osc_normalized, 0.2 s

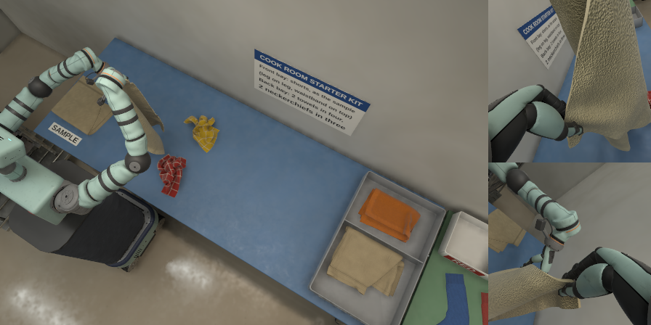R 495 -178 589, 24 -1 -97, 43 90 10, 0, tips 10 34 105, 18 39 105, 4 44 106. L 531 -83 391, -25 -14 -96, -65 76 6, 0, tips 12 -31 105, 18 -42 106, 4 -41 105. Base. Camera 115 -969 1707, 28 19 -94, 51 -86 -2

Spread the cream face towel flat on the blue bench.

[-0.012, 0.000, -0.008, 0.045, 0.004, -0.156, 1.00, 0.000, 0.000, 0.000, 0.000, 0.000, 0.000, 0.000, 0.000, 0.000, 0.025, 0.055, 0.036, 0.012, -0.054, 0.034, 1.00, 0.000, 0.000, 0.000, 0.000, 0.000, 0.000, 0.000, 0.000, 0.000, 0.000, 0.000, 0.000]
